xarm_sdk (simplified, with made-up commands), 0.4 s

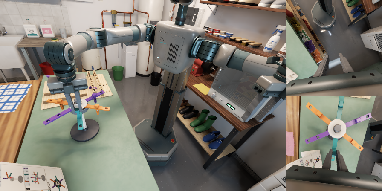R 765 -34 1159, -2 0 -100, -91 41 1, 17. L 362 553 1272, -1 0 -100, -70 71 1, 44. Base. Camera 912 448 1595, -63 -49 -60, -67 74 10
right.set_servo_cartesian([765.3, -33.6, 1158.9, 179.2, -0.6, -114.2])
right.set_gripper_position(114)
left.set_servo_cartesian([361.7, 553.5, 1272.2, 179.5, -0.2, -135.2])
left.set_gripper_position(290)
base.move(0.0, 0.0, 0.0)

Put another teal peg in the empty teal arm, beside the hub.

right.set_servo_cartesian([765.0, -36.0, 1124.4, 179.3, -1.3, -114.2])
right.set_gripper_position(60)
left.set_servo_cartesian([362.0, 553.1, 1272.3, 179.4, -0.2, -135.2])
base.move(0.0, -0.1, 0.0)
